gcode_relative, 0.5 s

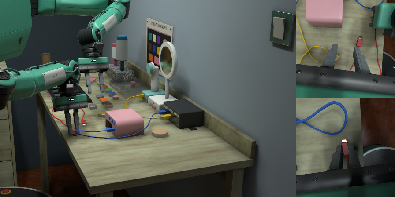R 459 -137 15, 23 -25 -94, -75 -66 0, 13. L 474 28 117, 27 -41 -87, -84 -54 -1, 35. Base. Camera 1086 -1415 578, -26 92 -30, 96 28 2

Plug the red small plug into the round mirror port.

T1 G91 G1 X1.8 Y-11.6 Z17.8 A-0.1 B0.0 C0.0 S0.0
T2 G91 G1 X-6.2 Y-9.5 Z-15.6
